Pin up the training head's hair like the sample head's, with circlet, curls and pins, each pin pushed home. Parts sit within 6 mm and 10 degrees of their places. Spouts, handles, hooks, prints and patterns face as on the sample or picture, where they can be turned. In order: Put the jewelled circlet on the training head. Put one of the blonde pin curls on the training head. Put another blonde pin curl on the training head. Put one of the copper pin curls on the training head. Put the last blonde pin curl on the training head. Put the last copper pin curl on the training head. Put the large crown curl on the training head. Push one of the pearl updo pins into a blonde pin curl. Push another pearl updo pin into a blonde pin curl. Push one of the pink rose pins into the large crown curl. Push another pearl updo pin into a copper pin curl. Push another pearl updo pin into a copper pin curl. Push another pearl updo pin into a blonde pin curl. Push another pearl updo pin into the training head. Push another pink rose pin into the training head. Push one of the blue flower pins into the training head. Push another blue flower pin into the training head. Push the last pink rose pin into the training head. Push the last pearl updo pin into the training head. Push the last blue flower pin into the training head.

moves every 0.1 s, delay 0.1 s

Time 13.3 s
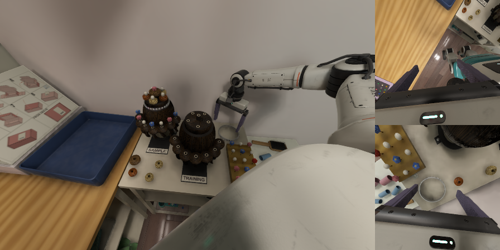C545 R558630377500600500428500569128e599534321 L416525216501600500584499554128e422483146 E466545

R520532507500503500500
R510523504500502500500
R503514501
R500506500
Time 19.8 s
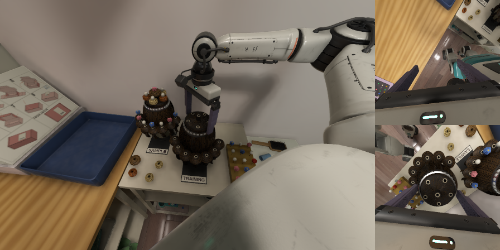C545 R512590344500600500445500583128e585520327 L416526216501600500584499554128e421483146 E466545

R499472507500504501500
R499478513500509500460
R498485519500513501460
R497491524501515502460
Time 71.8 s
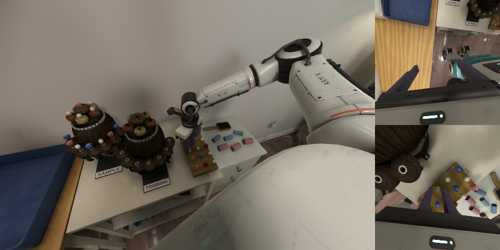C545 R503632340500600500559500581030e569530334 L416525216501600500584499554128e422483146 E466545

R500505501
R501511501
R501512500
R500509500
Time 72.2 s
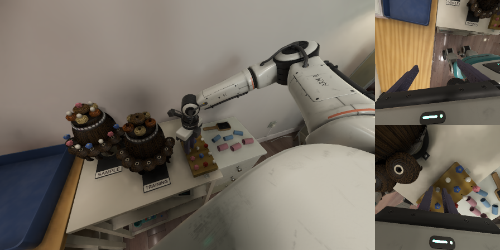C545 R503635340500600499559500581030e569531334 L416525216501600500584499554128e422483146 E466545

R500505500
hold
hold
R500500500500500500470
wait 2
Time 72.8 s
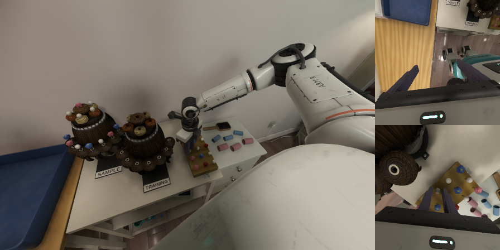C545 R503637340500600500558500581030e568532334 L416525216501600500584499554128e422483146 E466545

hold
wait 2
R500499500
R500493500
R500486500
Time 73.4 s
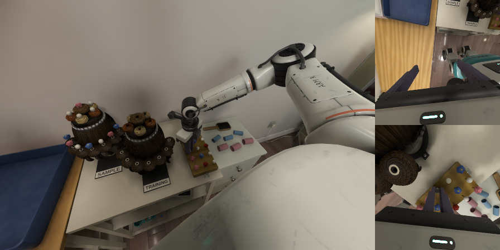C545 R503637340500600500558500581014e568532334 L416525216501600500584499554128e422483146 E466545

R500478500
R499470501
R494463502
R488457504
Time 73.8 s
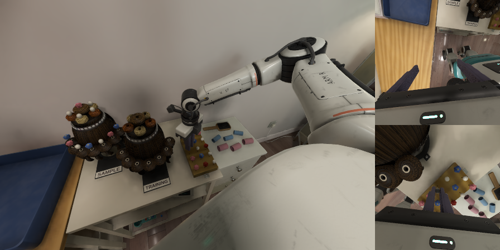C545 R503627340500600500559500581014e571528333 L416525216501600500584499554128e421483146 E466545

R484454506501500499500
R481453507
R478453508e483478498
R477454508501500500500
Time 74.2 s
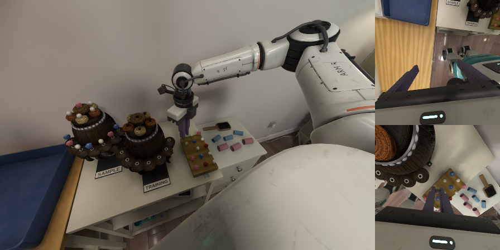C545 R497607343500600501559499581014e568521333 L416525216501600500584499554128e422483146 E466545

R475455508
R473456507501500500500
R471458507
R470459506
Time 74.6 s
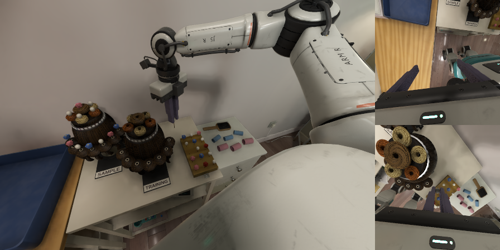C545 R485587346500600502559498581014e559512332 L416525216501600500584499554128e422483146 E466545

R467461505501500500500
R463464504
R460471502
R459478499
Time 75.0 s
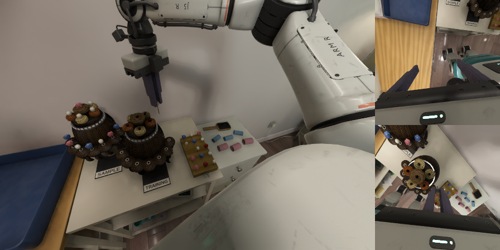C545 R470569349501600502559498581014e543506329 L416525216501600500584499554128e422483146 E466545

R460487496500500501500
R463496492499500501500
R470505489
R477510488499500501500
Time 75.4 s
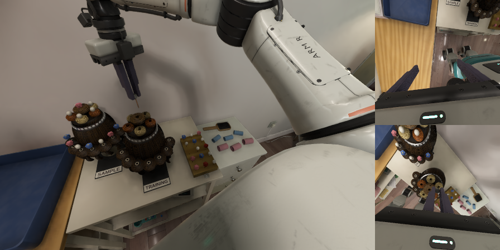C545 R453563347501600501558499581014e524505323 L416525216501600500584499554128e422483146 E466545

R488512492e491503497
R497512497
R500507500
R501502501
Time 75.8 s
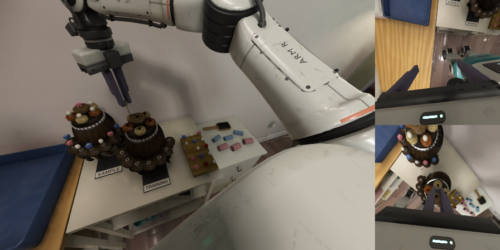C545 R447567343500600500558500581014e518507321 L416525216501600500584499554128e422483146 E466545

hold
hold
R501503501
R501508502
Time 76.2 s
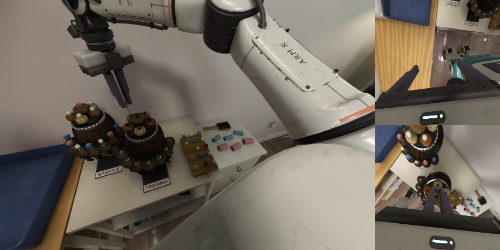C545 R447568343500600500558500581014e519507322 L416525216501600500584499554128e422483146 E466545

R501513502
R500516501
R500516499
R500515499
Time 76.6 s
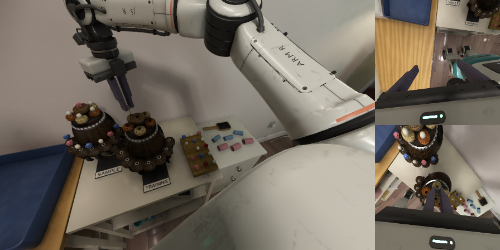C545 R447573344500600500558500581014e519509323 L416525216501600500584499554128e422483146 E466545

R500515500
R500515499
R500515500
R500514500
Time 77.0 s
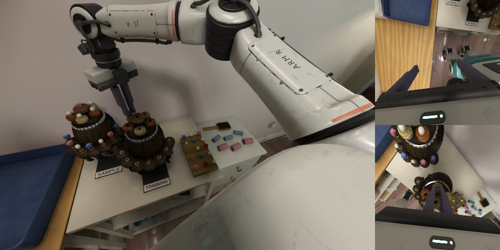C545 R447579344499600501558500581014e520512324 L416525217501600500584499554128e421483146 E466545

R500510500
hold
hold
R500503500
R500500500499500499516
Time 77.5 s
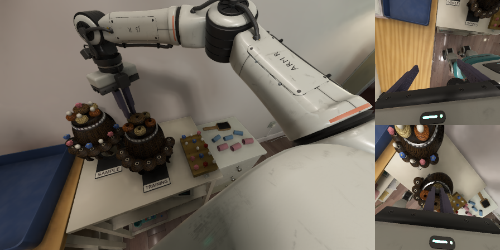C545 R447581344499600501559500581014e520513325 L416525217501600500584499554128e421483146 E466545

hold
hold
hold
hold
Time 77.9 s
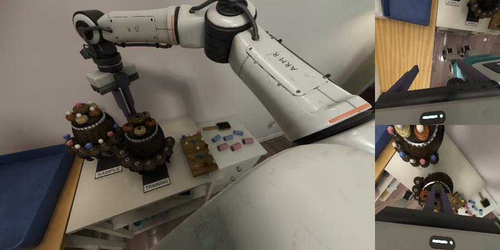C545 R447581344500600500559500581014e520513325 L416525216501600500584499554128e422483146 E466545

hold
R500498500
R500489500
R502481501
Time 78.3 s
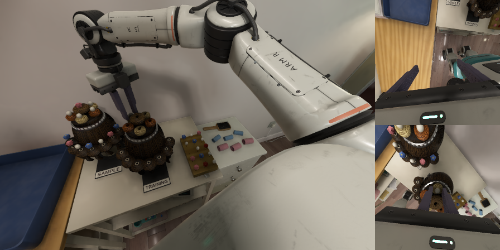C545 R447581344500600500559500581030e520513324 L416525216501600500584499554128e422483146 E466545

R514480504500502500500
R528484508500505500500
R538490510500507501500
R545497511500508500500
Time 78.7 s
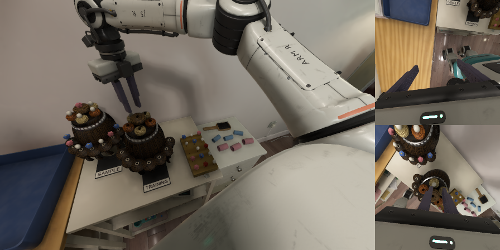C545 R453573345500600500562500579030e526509326 L416525216501600500584499554128e422483146 E466545

R547508509500509500500e546496510
R547517506499510499500
R545524503499510499500
R541531501500511500500
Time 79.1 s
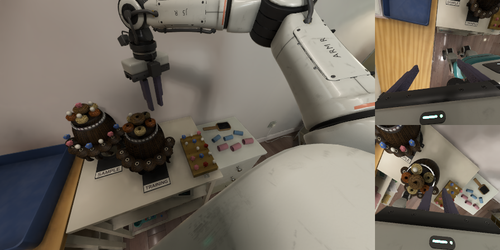C545 R474576349500600500572500570030e547507330 L416525216501600500584499554128e421483146 E466545

R538536499500512500500
R535538497499512499500
R533540496499511499500
R531541495500511500500e525515500
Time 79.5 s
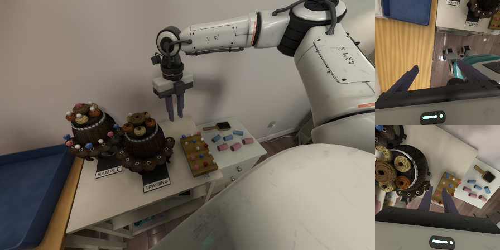C545 R491591348500600500583500556030e564513332 L416525216501600500584499554128e421483146 E466545

R529543494500511500500e522514499
R527544494500510500500e519515499
R525544495500509500500e517518499
R524543495500508500500e518525499
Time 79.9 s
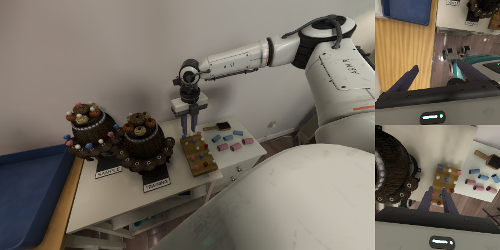C545 R504611346500600500591500541030e575520331 L416525216501600500584499554128e421483146 E466545

R521539495500506499500e515524499
R516533496500505500500
R508524498500503500500
R503515499
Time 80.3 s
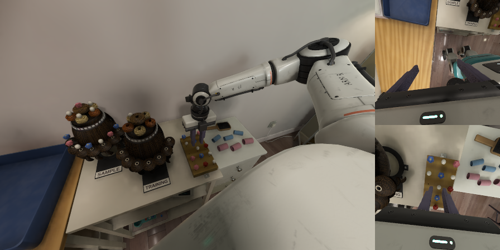C545 R513628343500600500595500531030e581529330 L416525216501600500584499554128e421483146 E466545

R500507500
hold
hold
hold
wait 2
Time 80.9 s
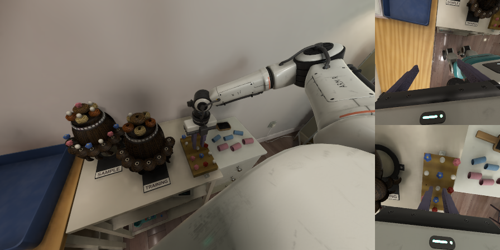C545 R514632343500600500595500531030e580531331 L416525216501600500584499554128e422483146 E466545

R499499501
hold
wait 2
R501507500
R501513501e500511501
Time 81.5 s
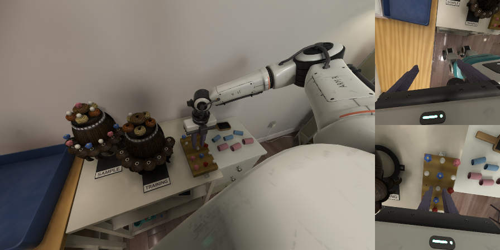C545 R514632343500600500595500531030e580531331 L416525216501600500584499554128e422483146 E466545

R501513501e499513501
R501510500
R500505500
hold
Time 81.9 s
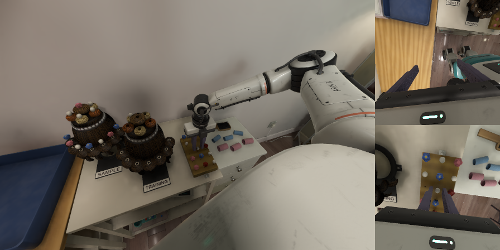C545 R514637344500600500595500531030e580535331 L416525216501600500584499554128e421483146 E466545

hold
R500500500500500500470
hold
hold
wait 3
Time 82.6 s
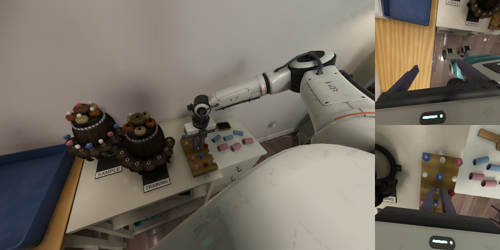C545 R514637344500600500595500531016e580535331 L416525216501600500584499554128e421483146 E466545

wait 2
R500497500
R500490500
R500481500
R500474500
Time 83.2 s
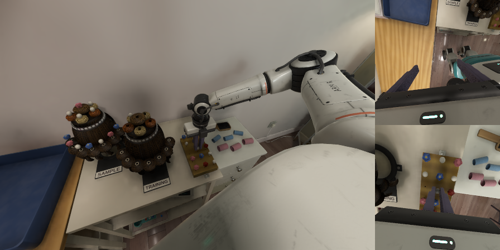C545 R514635344500600500595500531014e580535331 L416525216501600500584499554128e422483146 E466545

R497469498
R492465496
R486462493
R481461492
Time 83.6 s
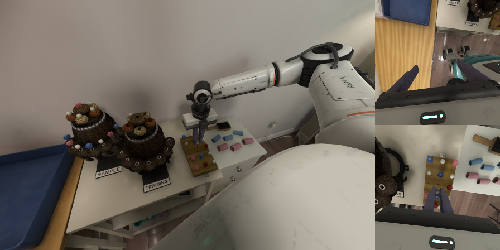C545 R512622343500600500595500531014e583530330 L416525216501600500584499554128e421483146 E466545

R477460490e482480503
R474459489499500499500
R472459488
R470460488
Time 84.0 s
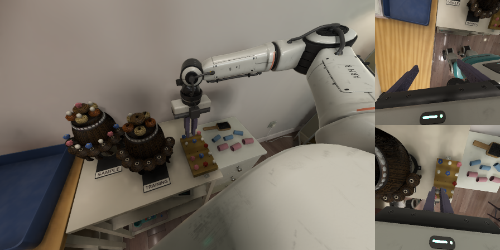C545 R503603339501600500595499531014e576522331 L416525216501600500584499554128e422483146 E466545

R468461488
R467462488
R466463488
R465465489e466479495
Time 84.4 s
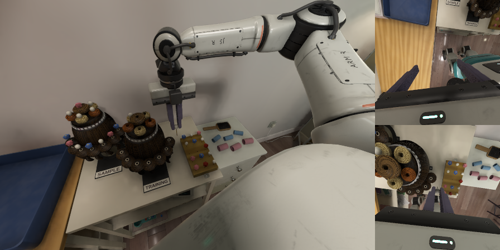C545 R488586334501600499595499531014e563513332 L416525216501600500584499554128e422483146 E466545

R465469490
R466472491
R467477493
R468481495
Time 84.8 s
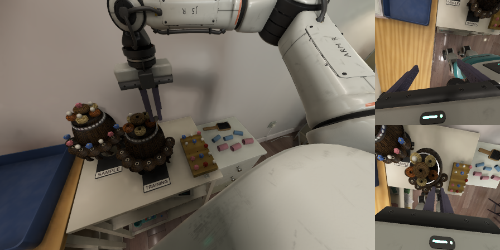C545 R473571329501600499595499531014e547506329 L416525217501600500584499554128e422483146 E466545

R472487497
R476494498501500501500
R484501499
R493508500
